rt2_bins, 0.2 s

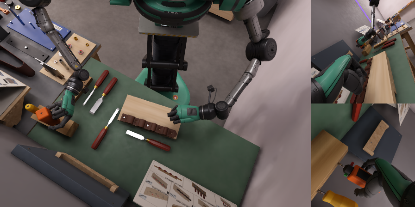R 495 -476 983, 57 -82 -4, 82 57 1, 66, tips 15 6 124, 24 87 125, 6 88 125, -10 40 65, -21 39 59. L 431 33 929, 3 -50 -86, -6 86 -50, 0, tips 21 -44 81, 18 -48 125, 6 -44 74, -10 -40 66, -22 -39 60. Base. Camera 663 -55 1732, -33 2 -94, -5 100 4

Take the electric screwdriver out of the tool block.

0 127 129 128 128 128 128 80 128 128 128 128 128 128 128 128 128 128 128 128 128 128 128 128 128 128 128 128 128 255 128 128 128 128 128 128 128 128 128 128 128 128 128 128 128 128 128 128
